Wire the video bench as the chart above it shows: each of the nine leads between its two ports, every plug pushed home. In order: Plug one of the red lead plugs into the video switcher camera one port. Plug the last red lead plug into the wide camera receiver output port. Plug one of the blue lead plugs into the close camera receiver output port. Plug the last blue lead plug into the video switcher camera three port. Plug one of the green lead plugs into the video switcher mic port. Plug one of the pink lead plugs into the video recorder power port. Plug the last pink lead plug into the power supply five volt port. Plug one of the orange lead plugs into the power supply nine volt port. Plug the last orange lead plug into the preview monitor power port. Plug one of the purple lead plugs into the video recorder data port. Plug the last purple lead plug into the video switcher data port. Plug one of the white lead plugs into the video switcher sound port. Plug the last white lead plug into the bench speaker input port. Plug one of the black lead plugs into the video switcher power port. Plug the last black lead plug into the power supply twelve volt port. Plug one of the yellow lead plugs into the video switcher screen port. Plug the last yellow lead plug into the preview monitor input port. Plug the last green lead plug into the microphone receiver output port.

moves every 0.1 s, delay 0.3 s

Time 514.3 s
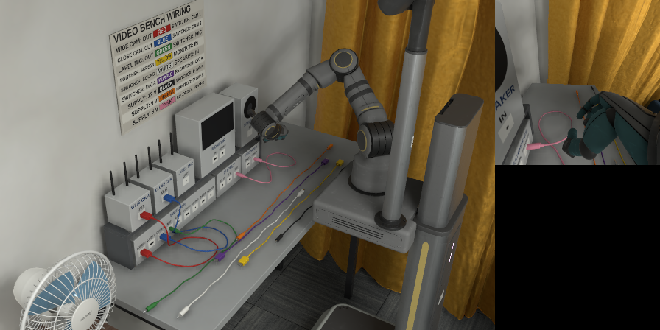C531 R524748707475581553590499543012t514522590i514556591m506536562e576672689

R542516547501523500500e516512512
R542517546501523500500e515514512
R542517543501523500500e513516512
R541519538501523500500e511518512
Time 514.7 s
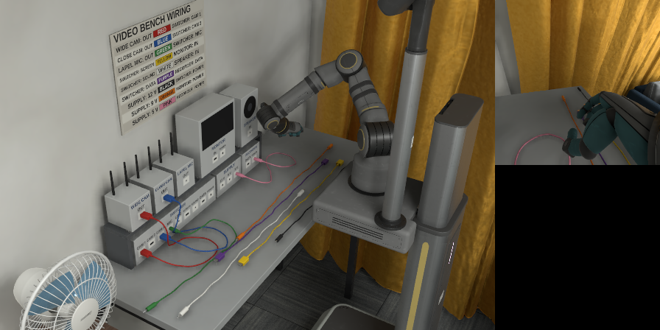C531 R539753724491581559599499516012t514522590i514556591m506536562e582675693

R540522534501523500500e509520512
R539524531501523500500e508523512
R539525528501523500500
R538525526502522500500
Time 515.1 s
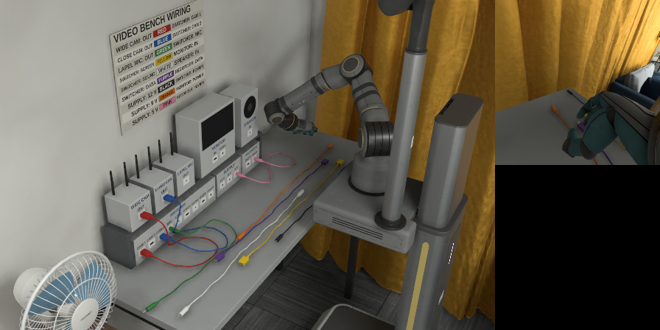C531 R554759739508580559599499488012t514522590i514556591m506536562e587680698

R535526524502520500500
R529525520502517500500
R522522515501513500500
R513517509501508500500
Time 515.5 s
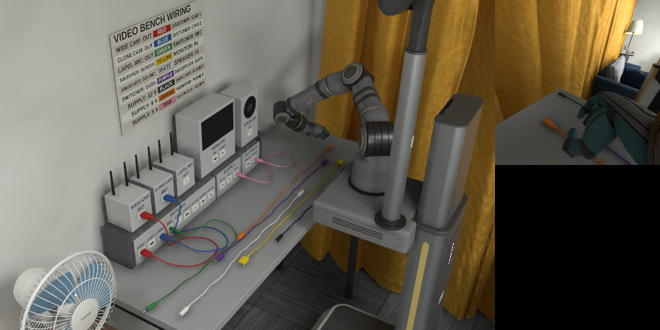C531 R568768748525579556592499461012t514522590i514556591m506536562e590688702

R506512504
hold
hold
R500500500
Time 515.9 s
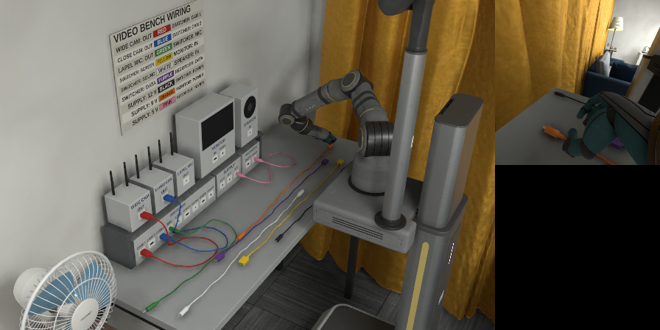C531 R576776753533579552585500447012t514522590i514556591m506536562e590696704

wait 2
R501502503
R503506506500501500500
R506512512
R508517516500502500500
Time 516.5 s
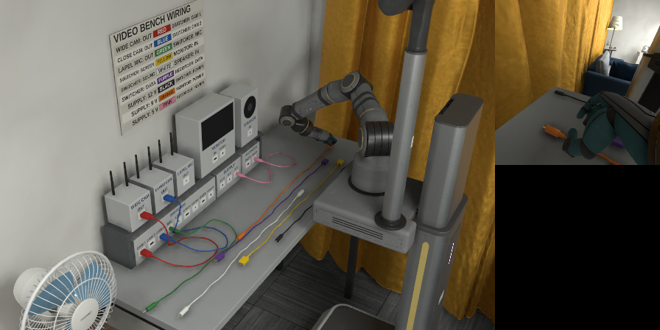C531 R576777754533578553585500447012t514522590i514556591m506536562e590697704

R509519517
R509519515
R506516511
R504514507
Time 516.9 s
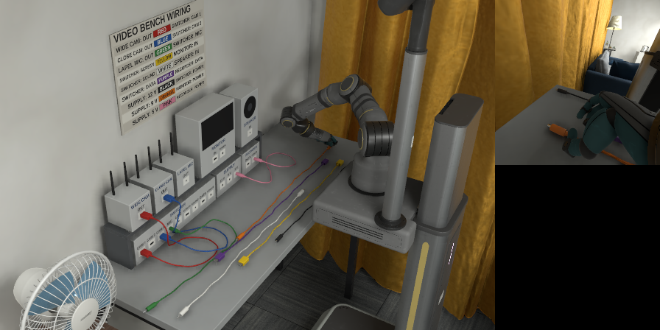C531 R578780757534579552584500446012t514522590i514556591m506536562e589701705

R502510503500500500500
R501506502
R500503501
hold
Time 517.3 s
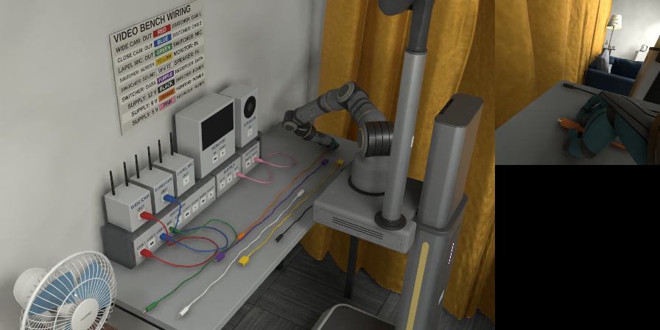C531 R581787761534579552584500445012t514522590i514556591m506536562e587707705

Rm499501501
Rt500502500i500498500
Rt501505500i501495500m500500501
hold
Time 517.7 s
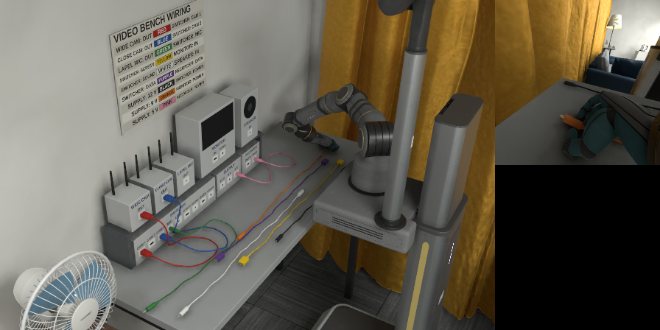C531 R581788762534579551583500445012t514522590i514556591m506536562e587709705

Rt500503500i500495500
Rt500502500i500495500
Ri501495500
Rt500502500i500501500
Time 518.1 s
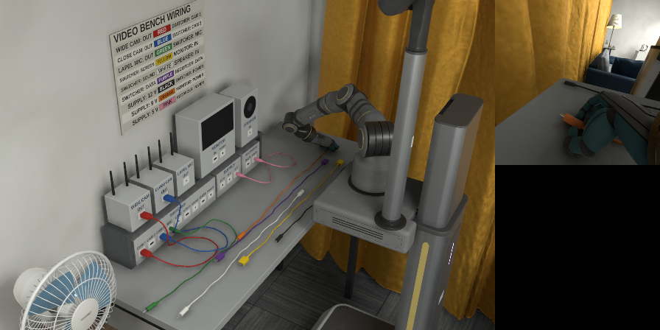C531 R581788762534579551583500445006t515526591i515553591m505536562e587709705

Rt500501498i500498498
Rt501504497i501494497m500500498
Rt501507496i502491496m500500497
hold
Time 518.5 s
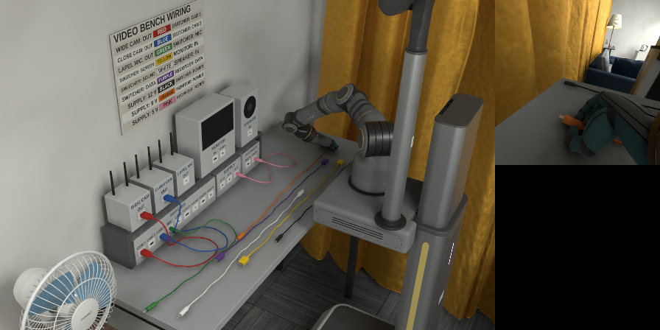C531 R581788762534579551583500445003t515527591i515549592m505536562e587709705

Ri501493497m500500497
Rt500504499i500496499
Ri500497499m500500497
hold
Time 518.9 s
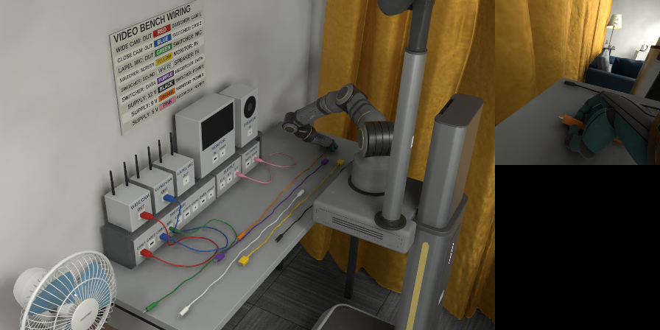C531 R581788762534579551583500445002t515528590i516547591m505536560e587709705

Rm500500497
hold
hold
R500498500t501505498i501495498m500501499
